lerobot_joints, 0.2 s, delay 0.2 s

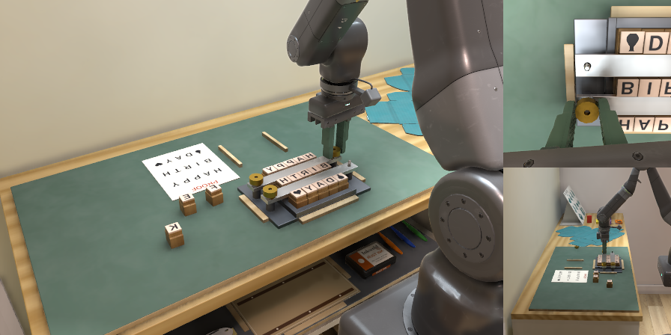R joints 7 39 99 0 42 167, 483 -122 65, 0 -1 -100, -10 100 -1, 25. Torso joints 482. Base. Camera -143 423 528, 74 -42 -52, -51 -86 -3
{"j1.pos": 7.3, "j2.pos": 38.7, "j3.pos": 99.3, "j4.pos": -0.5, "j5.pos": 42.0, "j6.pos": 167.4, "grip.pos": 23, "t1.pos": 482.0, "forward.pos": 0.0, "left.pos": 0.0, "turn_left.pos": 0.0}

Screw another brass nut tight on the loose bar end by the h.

{"j1.pos": 7.3, "j2.pos": 38.7, "j3.pos": 99.2, "j4.pos": -0.5, "j5.pos": 42.1, "j6.pos": 167.4, "grip.pos": 36, "t1.pos": 482.0, "forward.pos": 0.0, "left.pos": 0.0, "turn_left.pos": 0.0}
